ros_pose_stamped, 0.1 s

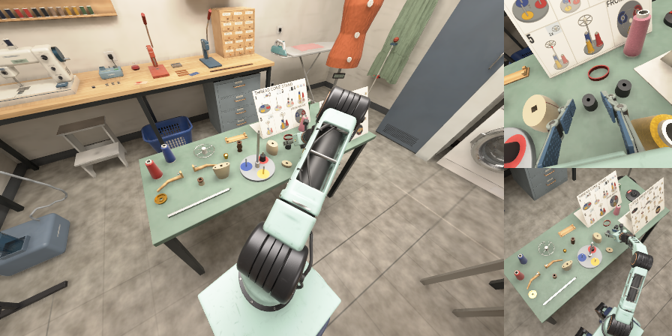R 473 -584 59, 66 -24 -71, -35 -94 -1, 60. Base. Camera -17 87 705, 53 -41 -74, -61 -79 0
pose: {position: {x: 0.4731, y: -0.5845, z: 0.0586}, orientation: {x: 0.911, y: -0.164, z: 0.373, w: 0.063}}
gripper: {position: 0.0605}
base: {forward: 0.0000, left: 0.0000, turn_left: 0.000}

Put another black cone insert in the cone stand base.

pose: {position: {x: 0.4812, y: -0.5869, z: 0.0366}, orientation: {x: 0.911, y: -0.164, z: 0.373, w: 0.065}}
base: {forward: -0.0001, left: 0.0000, turn_left: 0.000}
